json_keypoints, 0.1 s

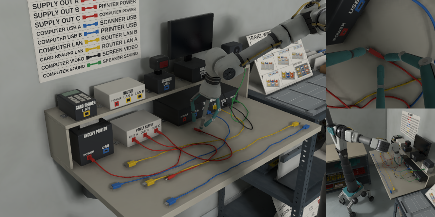R 501 -506 888, 19 -8 -98, -92 33 -21, 34, tips 0 -40 200, 13 8 199, -13 8 200. Base. Camera 107 860 1621, 35 -84 -42, -93 -38 -1
{"arm": {"points": [478.0, -496.7, 1005.5, 526.3, -515.4, 893.9, 476.3, -497.5, 882.5], "thumb": [0.0, -40.2, 199.6], "index": [13.2, 7.9, 199.1], "middle": [-13.3, 7.6, 199.7]}, "base": [0.0, 0.0, 0.000]}

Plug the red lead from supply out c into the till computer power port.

{"arm": {"points": [496.2, -502.9, 1002.8, 530.8, -515.1, 885.4, 479.3, -497.8, 881.0], "thumb": [0.0, -40.3, 199.7], "middle": [-13.7, 7.3, 199.7]}, "base": [0.1, 0.1, 0.000]}
